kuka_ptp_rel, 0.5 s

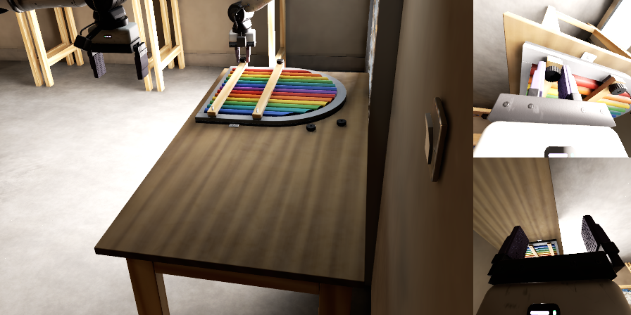R joints 65 7 -85 93 65 -92 84, 443 74 298, 0 0 -100, 0 -100 0, 94. L joints -54 31 -74 87 -56 -57 118, -340 159 59, 0 0 -100, -15 99 0, 25. Torso joints 619. Base. Camera 1387 594 669, -83 -23 -50, -24 97 -6

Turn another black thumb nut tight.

L: PTP_REL {A1 6.74, A2 1.14, A3 -10.51, A4 -0.08, A5 4.11, A6 -5.19, A7 -43.54}
L: GRIP(16.4)
